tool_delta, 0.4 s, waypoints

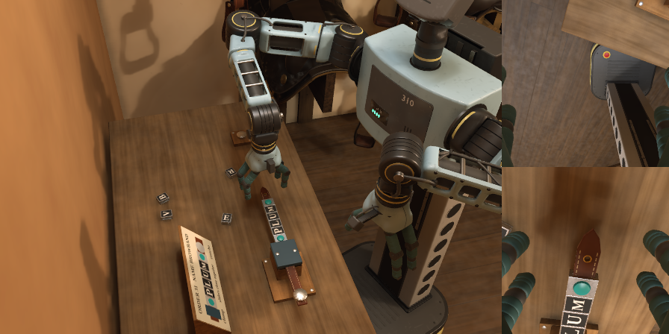R 17 983 944, -1 100 1, 92 0 40, 83, tips 19 -49 131, 19 50 131, -19 51 131, -19 -50 131. L 232 802 613, 0 100 0, -54 0 84, 112, tips 19 66 131, 19 -66 131, -19 -66 131, -19 66 131. Base. Camera 1071, -1 70 72, 100 1 0

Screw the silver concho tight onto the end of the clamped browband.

R564501491503505420457t500522480i500477481m500478481r500522481 L500500500500500500500 B500500500
